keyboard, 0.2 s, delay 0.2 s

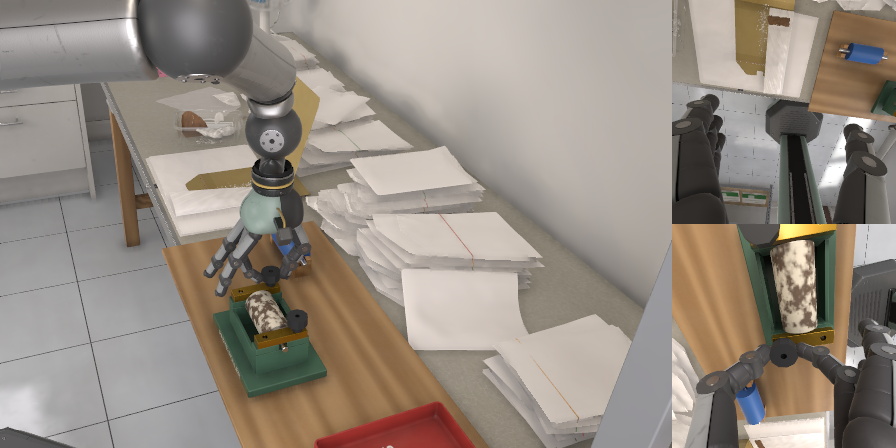R -61 613 837, 0 100 -1, -94 -1 -34, 23, tips 0 -21 144, 23 82 143, 0 19 146, -23 89 140. L -217 406 1176, 0 100 0, 48 0 -88, 126, tips 0 76 145, 23 -74 147, 0 -74 147, -23 -74 147. Base. Camera 726, 3 53 85, 100 -6 0

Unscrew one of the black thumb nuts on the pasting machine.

R> f1 q20 x14 thumb 0 -10 3 index 0 4 -2 middle 0 12 4
